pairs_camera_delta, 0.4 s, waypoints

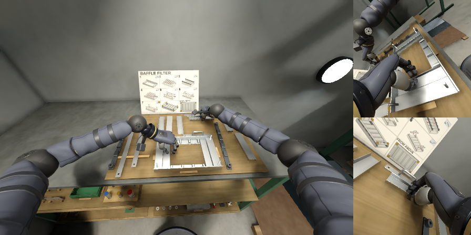R 172 6 790, -1 62 79, -6 -79 61, 0, tips 15 39 125, 24 53 126, 7 53 126, -10 40 66, -21 39 60. L -34 170 587, 9 77 63, -99 15 -3, 9, tips 15 -34 124, 25 -58 125, 6 -59 125, -10 -42 58, -22 -41 52. Base. Camera 1400, 0 -76 -65

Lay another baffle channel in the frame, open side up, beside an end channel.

R: position x=+0 y=-3 z=-3 thumb thumb_x=+4 thumb_y=+30 thumb_z=-15 index index_x=-4 index_y=-16 index_z=-7 middle middle_x=-2 middle_y=-15 middle_z=-9 ring ring_x=+0 ring_y=+0 ring_z=-5 little little_x=+1 little_y=+1 little_z=-5 | L: position x=-18 y=-60 z=-1 rotation rx=+0.6 ry=+1.4 rz=-0.1 grip=+2 thumb thumb_x=+0 thumb_y=+0 thumb_z=+0 index index_x=-2 index_y=-2 index_z=+1 middle middle_x=+0 middle_y=-1 middle_z=+0 ring ring_x=+0 ring_y=+2 ring_z=+8 little little_x=+0 little_y=+1 little_z=+5 | base forward=+0 left=+0 turn_left=+0.0
